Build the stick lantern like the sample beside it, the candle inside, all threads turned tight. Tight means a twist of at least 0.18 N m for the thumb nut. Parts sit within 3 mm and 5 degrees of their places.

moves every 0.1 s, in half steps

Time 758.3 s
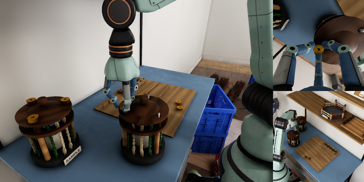C528 R490564353499600500598501481020t500482646i516508646m484510647e572474361

R500500500500550500500
R500500500500594500500i475488484
R500500500500614500500
R500500500500618500500
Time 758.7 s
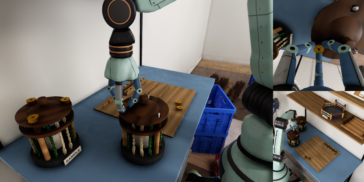C528 R490565353499600500571501430020t500483646i516508646m485510646e572474361

R500500500500618500500i474489484m524483483
R500500500500618500500
R500500500500618498500
R500500500500618498500
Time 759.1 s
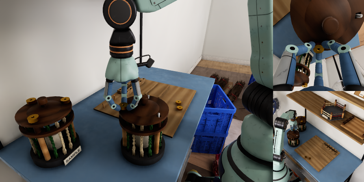C528 R490565353499600500491500400020t500482646i516508646m485510646e572474361

R500500500500618500500
R500500500500616500500
R498500500500618500500
R498500500500618500500t500520489i474490484m524482482
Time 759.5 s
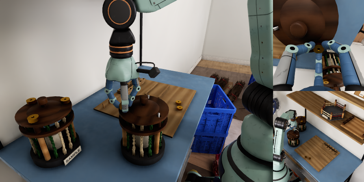C528 R490565353499600500416500445020t500482646i516508646m485510646e572474361

R500500500500616500500
R498500500500616500500
R498500502500620500500
R500500502500618500500
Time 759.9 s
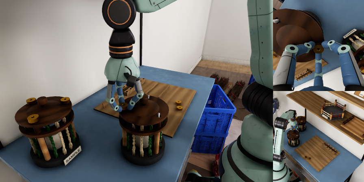C528 R490565353499600500404499530020t500482646i516508646m484509646e572474361

R500500502500618500500
R500500502500618500500
R500500502500620500500
R500500502500618500500
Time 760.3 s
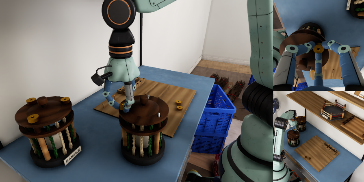C528 R490565353499600500464500593020t500482646i516508646m484509646e572474361

R500500502500616500500
R502500502500616500500
R502500502500618500500
R502500500500618500500t500516492i480492489m519487488
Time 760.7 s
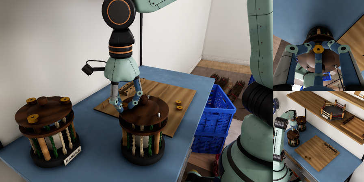C528 R490565353499600500549500587020t500482646i516508646m484509646e572474361

R502500500500618500500t500505498i493497497m507495497
R502500500500608500500t500499500i501500500m499500500
R502500500502568500500t500497500i502502500m497501500
R500500500t500496500i503503500m496502500
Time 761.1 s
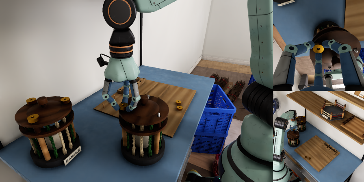C528 R490565353499600500595501532025t500479647i518509646m482510647e572474361

R500500500500504500500t500495500i504504500m495502500
Rm497502500
R500498500500492500500t500498500
R500494500500450500500
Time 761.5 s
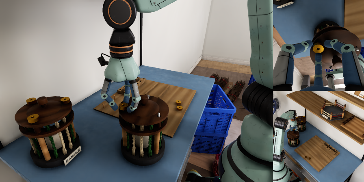C528 R490564353499600500595501532034t500475647i522512646m478512647e572474361

R500488500500406500500
R500488500500386500500
R500494500500384500500
R498498500500384500500
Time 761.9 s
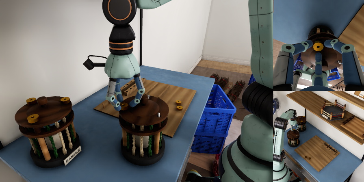C528 R490562353499600500544500590035t500475647i522512646m478513647e573473361

R500500500500382500500
R500500500500384500500
R500500500500384500500
R500500500500382500500
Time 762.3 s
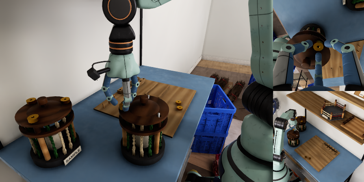C528 R490562353499600500458499591035t500475647i522512646m478513647e573473361

R500500500500382500500
R500500500500382500500
R500500500500382500500
R500500500500382500500
